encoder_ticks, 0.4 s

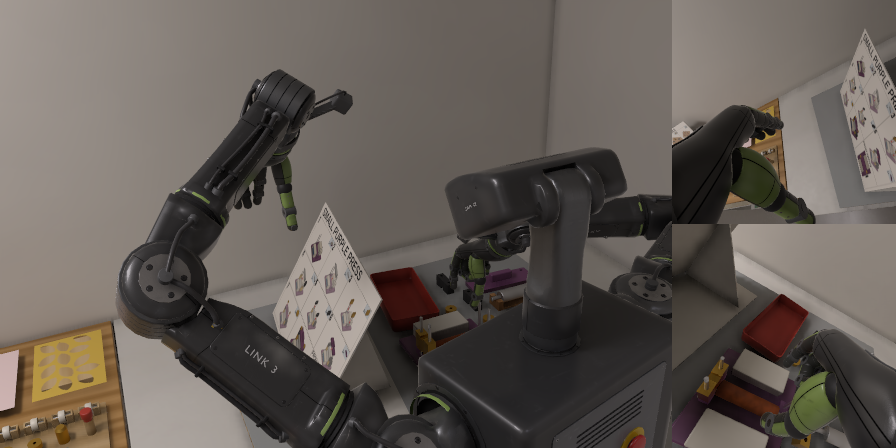R joints 100 77 -99 129 -119 66 -102, 442 -275 163, 5 21 -98, 97 -24 0, 40, tips 15 9 124, 15 85 126, 7 43 74, -10 40 66, -21 40 59. L joints 134 32 -86 90 96 -97 59, 456 117 469, 0 0 -100, -100 0 0, 96, tips 15 12 123, 21 -106 124, 4 -106 125, -13 -107 122, -28 -104 102. Torso joints 440. Base. Camera -400 550 912, 75 -48 -45, -57 -82 -8
3190,2920,925,3521,690,2803,885,40,15,9,124,15,85,126,7,43,74,-10,40,66,-21,40,59,3573,2415,1065,3077,3141,941,2716,96,15,12,123,21,-106,124,4,-106,125,-13,-107,122,-28,-104,102,440,0,0,2048

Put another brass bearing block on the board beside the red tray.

3165,2754,946,3511,645,2872,1034,41,15,9,125,15,85,126,7,43,75,-10,40,66,-21,40,59,3574,2415,1066,3079,3142,940,2718,96,15,12,123,21,-106,124,4,-106,125,-13,-107,122,-28,-104,102,440,0,0,2048
